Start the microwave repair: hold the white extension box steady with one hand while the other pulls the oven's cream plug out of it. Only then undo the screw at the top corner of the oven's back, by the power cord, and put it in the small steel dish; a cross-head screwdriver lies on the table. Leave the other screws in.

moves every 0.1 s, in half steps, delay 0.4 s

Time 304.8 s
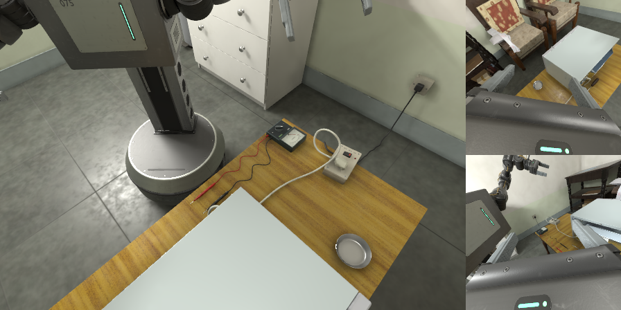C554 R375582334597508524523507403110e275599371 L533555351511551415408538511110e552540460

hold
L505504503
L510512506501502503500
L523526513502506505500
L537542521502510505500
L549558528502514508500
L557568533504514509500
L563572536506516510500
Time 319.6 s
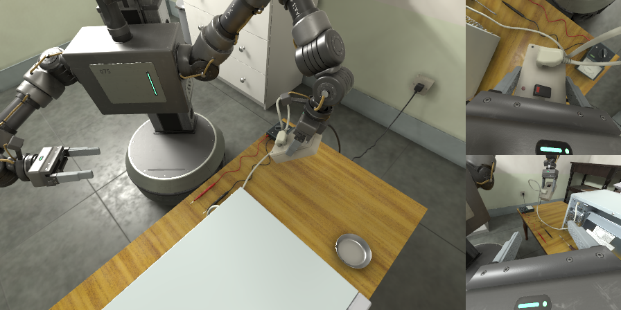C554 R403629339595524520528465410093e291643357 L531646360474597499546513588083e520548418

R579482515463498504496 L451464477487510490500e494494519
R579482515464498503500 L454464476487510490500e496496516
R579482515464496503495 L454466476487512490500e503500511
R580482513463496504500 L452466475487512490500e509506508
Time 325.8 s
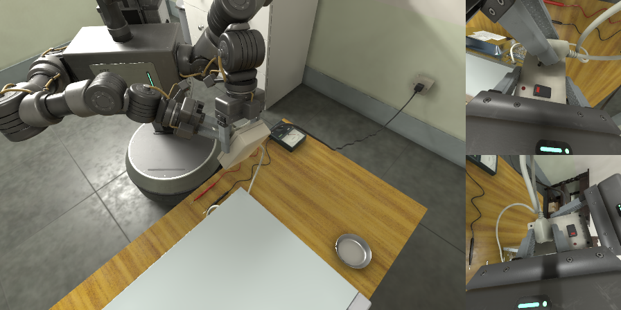C554 R486622353590543489542410487035e362598352 L494621342496595469574524563083e523549423

R494496506
hold
hold
hold
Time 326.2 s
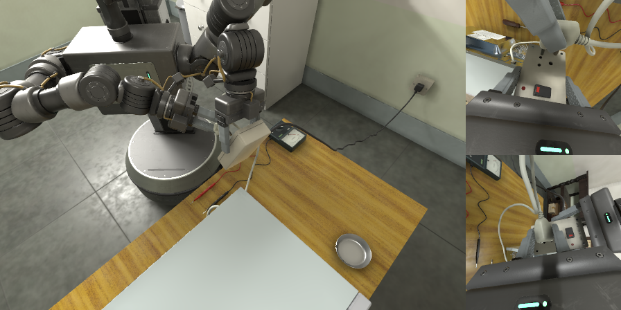C554 R483620357590543489542410487035e360596352 L494621342496595469574523563083e522549423

hold
R499498502
L500498500500500500500
L507502504502498501500
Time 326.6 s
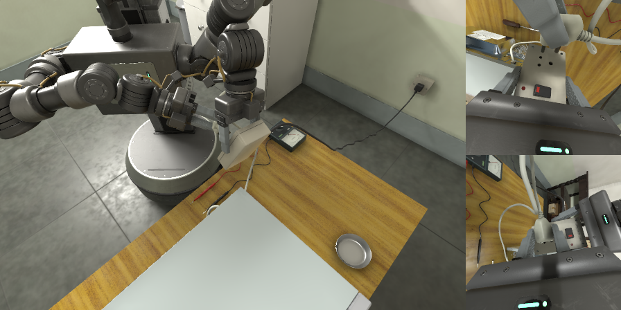C554 R482620358590543490542410487035e359595352 L494621342496595469574523563083e522549423

L517510507505496503500e524520495
L534522513509494508500e542536491
R500500500 L551534520513490510500e544540495
L562540524516486512500e540538502
L568544527518484513500e537536503
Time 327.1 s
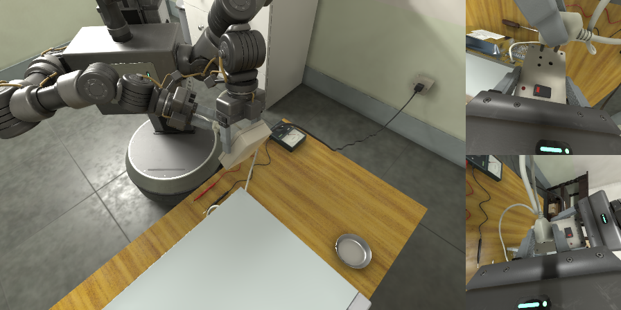C554 R482619358590543490542410487035e359595352 L495622342496595470573523564083e523549423

L571546529520484514500e516514509
L574548533520482514500e481478512
R500498500503502499500 L575548538521482516500e459458507
R501498498506506497500 L577546543521482516500e461464492
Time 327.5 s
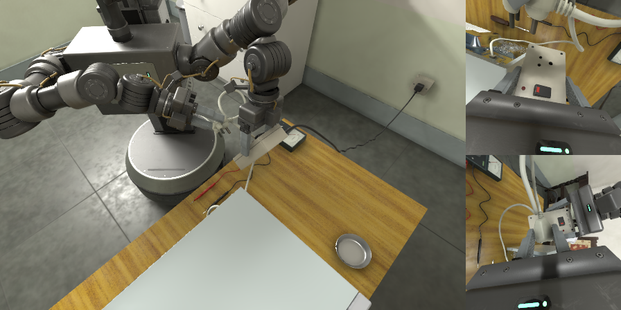C554 R482620358590543490542410487035e359595352 L507629346490597480565522572083e532557422

R503500495515510495500 L580550550522480515500e472480477
R506502494521514491500 L582552554523480516500e488496465
R507500492527518490500 L580546550521478516500e505512464
R508500491529520489500 L577542546518478517500e521526468
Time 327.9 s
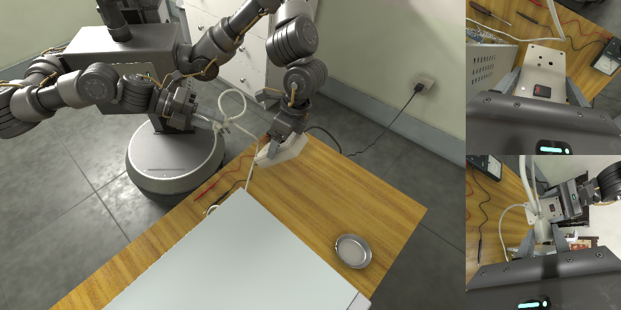C554 R482619358590543489541410486035e359595352 L522640353480598493553517583083e531556423

R509500489530520487500 L575538538513476517500e532538479
R508500491530520487500 L571530529506472517500e542544499
R508500491529522489500 L566520521502468517500e543546513
R509500492529522489500 L565514516497468517500e544546520
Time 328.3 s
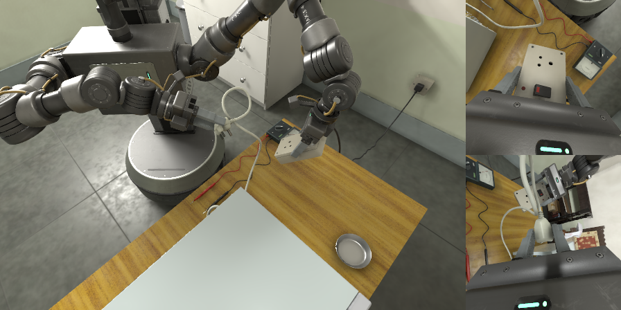C554 R484620356591539486533412467035e360599351 L539651363467594504538509592083e528555417

R508500491530520487500 L564514513496468516500e543548525
R506502490530520487500 L560516511497466517500e543552529
R508502491529520489500 L554520510497466517500e543558534
R508500491529522489500 L548524509496466519500e542564535
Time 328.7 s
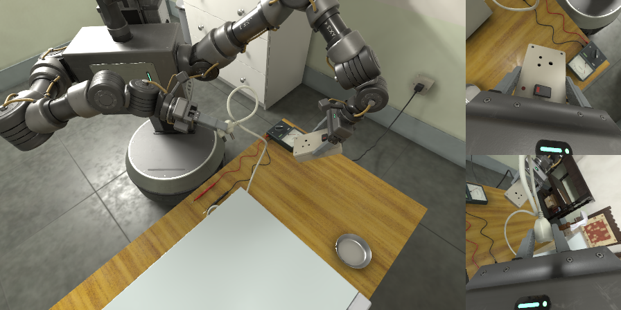C554 R486620354591535480519419444035e362604350 L554657369454589500516509598083e537564416

R508500491530522487500 L542530508495466518500
R506502490530522487500 L537534507496466516500
R506502490529520489500 L535534506497466517500
R506502490529520489500e525524505 L534534505496466519500
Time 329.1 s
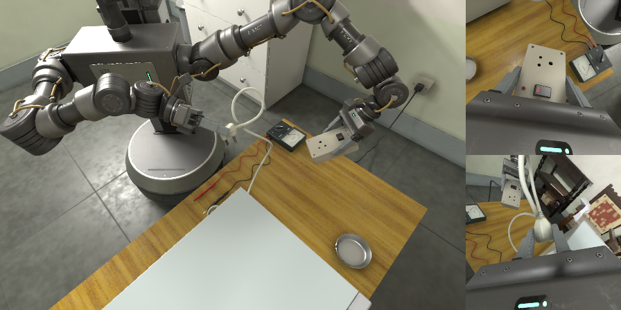C554 R488621352591532474503432426035e365610350 L567661371445582485491512599083e546575422

R508502491529520489500 L529534505496468519500
R508502491530520487500 L528532504497468517500
R506502490530522487500 L525530505497466517500
R505502491530522487500 L521530503495466518500
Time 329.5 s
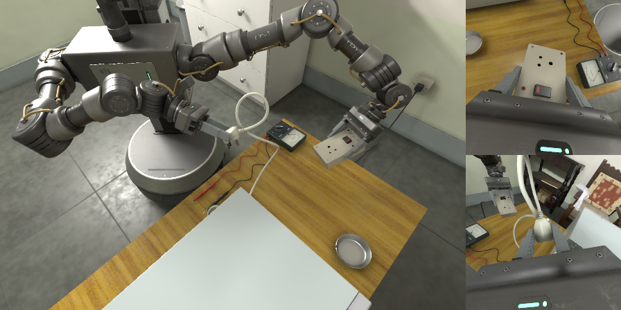C554 R489621349589531466483453413035e370615351 L576670372440572466461512592083e555594433

R507502492529520489500 L520530502495468518500
R506502490527518490500e515490506 L518528501496470516500
R505508491524518491500e509486508 L515528502498474512500
R504514493521516491500e509486505 L512532502498478512500
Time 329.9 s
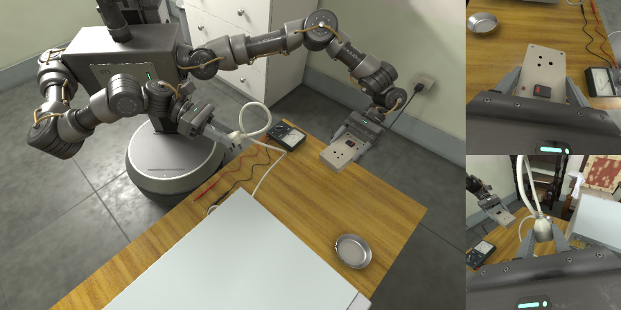C554 R491622347586532460468473409035e373619352 L581677373441565451442508581083e558604438

R505526496517510494500e506498501 L509538500500486509500
R505534496509506496500e500514500 L503538499500492504500
R503542499504502498500e498522496 L500532500
R502546501e496528495 L500524500
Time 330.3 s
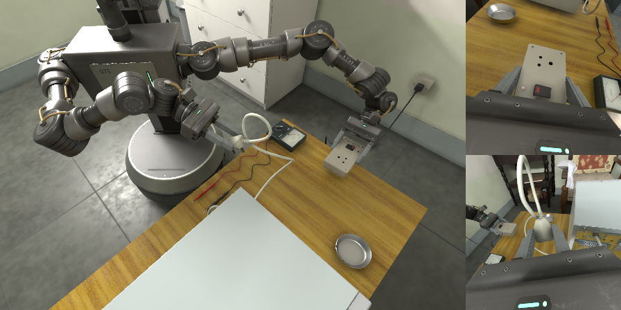C554 R492624345583533455454493411035e377618354 L585684373446557438425502567083e559616446

R503548499e495534497 L500514500
R503548499e495532497 L500506500
R503546499 L499500502
R502548501
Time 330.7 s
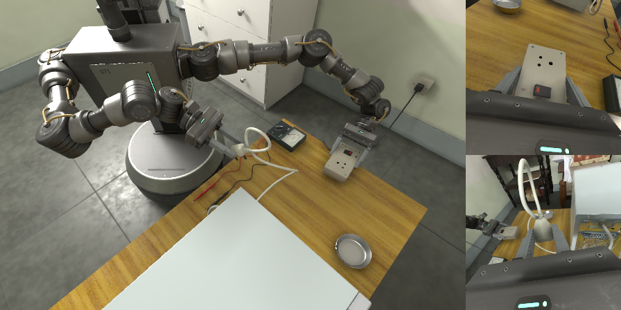C554 R493631345582534454451500413035e377620354 L586692373448555435422500562083e560623446

R503546499
R503540499
R501528498
R500518500
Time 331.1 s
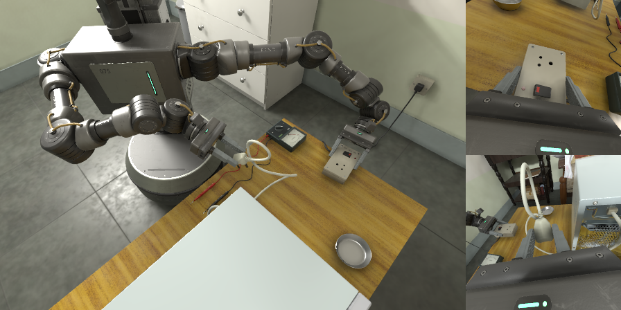C554 R494642344582534454451500413035e376626354 L586694373448555435422500562083e560625446

R500508500
R499502502
hold
hold
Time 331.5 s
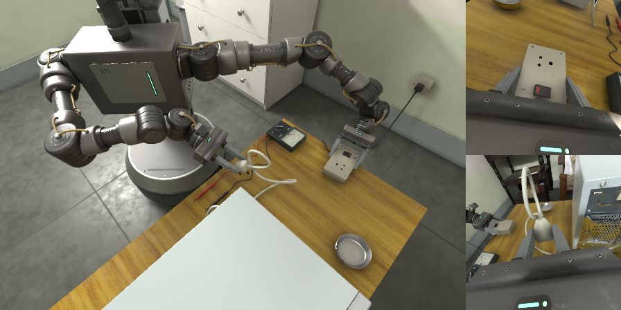C554 R495650344582534454451500413035e376631354 L586694373448555435422500563083e560625446

hold
hold
R500504500
R500512500
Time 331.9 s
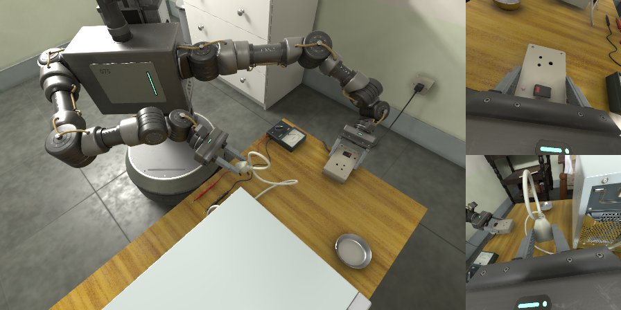C554 R495651344582534454451500413035e376631354 L586694373448555435422500563083e560625446

R500526500
R501538498
R503548499
R503554499
R503556499
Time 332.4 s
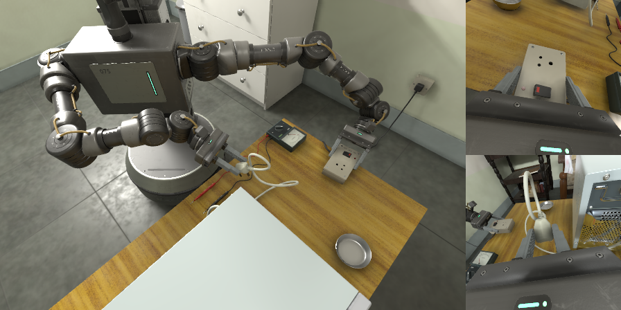C554 R495652344582534454451500413035e376632354 L586694373448555435422500563083e560625446

R503558499
R503554499
R502552501
R500548500
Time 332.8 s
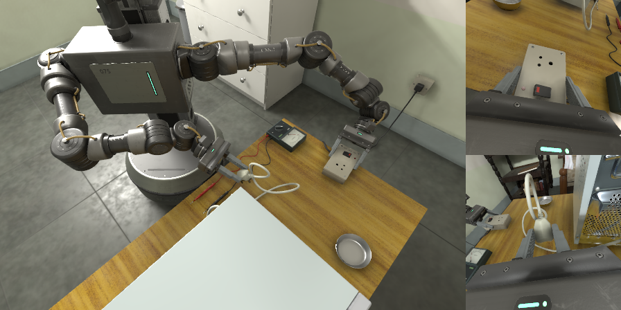C554 R496665344582534454451500413035e376638355 L586694373448555435422500563083e560625446

R500542500
R501538498
R502536501
R502534501
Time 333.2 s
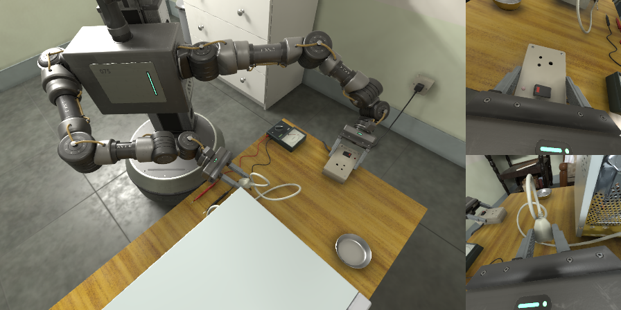C554 R497675344582534454451500413035e376642356 L586694373448555435422500563083e560625446

R500534500
R500532500e502526508
R500526500e500530509
R501518503e501524507
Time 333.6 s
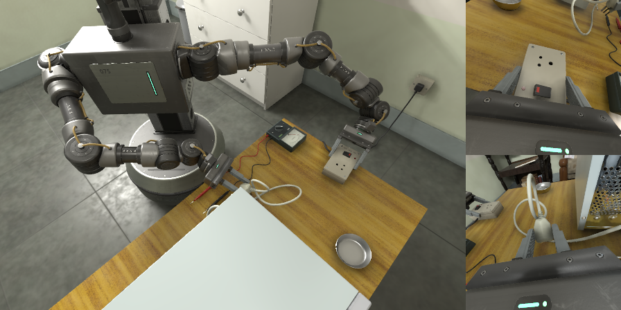C554 R497683344582534454451500413035e377646357 L586694373448555435422500563083e560625446

R500510500e500514504
hold
R498500499
hold
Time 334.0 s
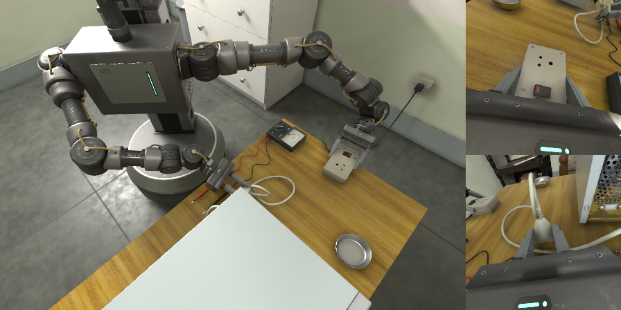C554 R498690343582534454451500413035e378652359 L586694373448555435422500563083e560625446

hold
R500500500
R500504500
R499506502
R499506502
R499506502
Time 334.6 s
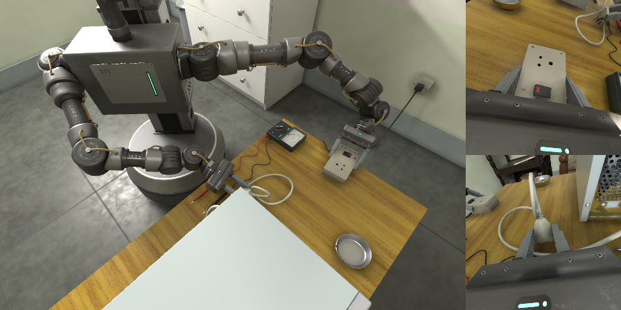C554 R498691343582534454451500413035e378653359 L586694373448555435422500563083e560625446

R500506500
R500498500 L500496500500500500500
hold
hold
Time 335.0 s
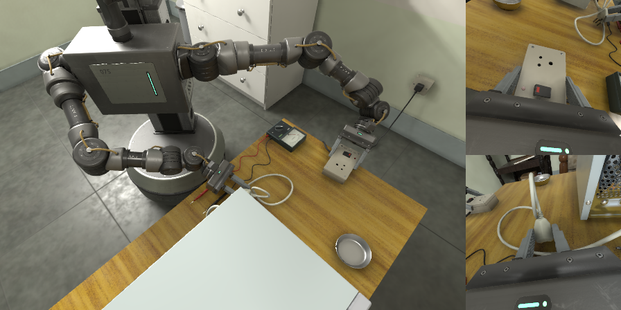C554 R498692343582534454451500413035e378654360 L586694373448555435422500563083e560625446

hold
hold
hold
R497498501500500500522 L499498502500500500520
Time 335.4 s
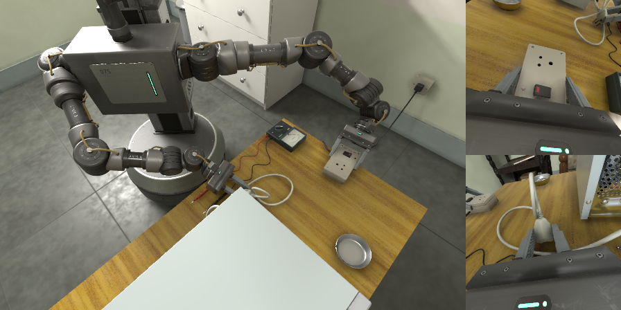C554 R498693343582534454451500413035e378654360 L586694373448556435422500563083e560625446

hold
hold
R500500500 L500500500
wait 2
R500500500
